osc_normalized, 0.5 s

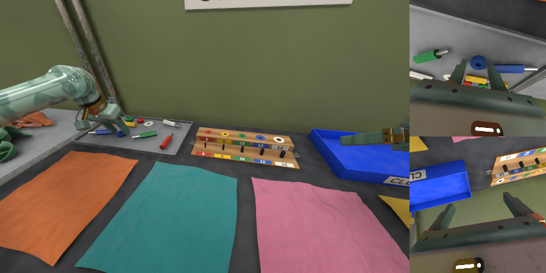R 626 -233 134, 67 30 -67, -33 94 10, 110. L 589 490 27, 34 5 -94, -16 99 -1, 49. Base. Head 20 36. Camera 287 30 316, 76 28 -58, 34 -94 0

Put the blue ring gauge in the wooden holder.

[0.110, -0.235, -0.030, 0.040, -0.158, 0.044, -1.00, 0.000, 0.001, -0.033, 0.000, 0.000, 0.000, 0.11, 0.000, 0.000, 0.000, 0.000, 0.000]
